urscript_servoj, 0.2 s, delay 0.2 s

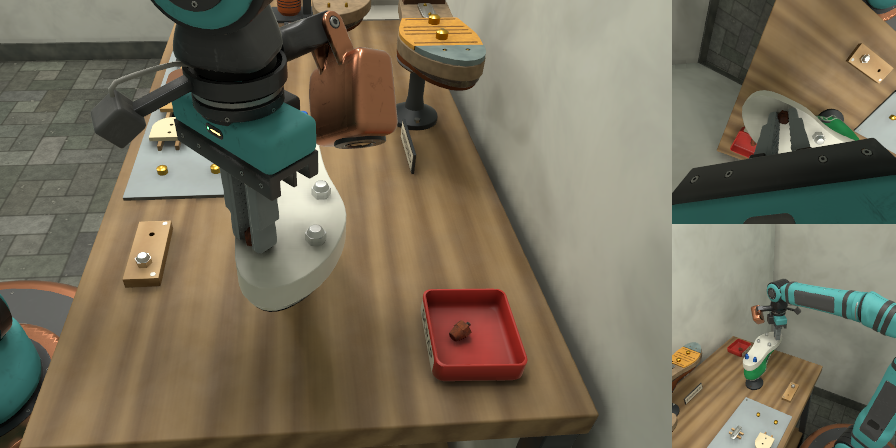R joints 20 -10 111 0 78 -62, 521 -167 945, 0 0 -100, -68 74 -1, 15. Camera 561 -528 1263, 6 75 -66, 100 -7 1
servoj([0.3472, -0.1767, 1.9453, -0.0015, 1.3653, -1.0897])
rq_move(221)

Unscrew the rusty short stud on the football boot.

servoj([0.3477, -0.1765, 1.9453, -0.0002, 1.3671, -2.1809])
rq_move(255)
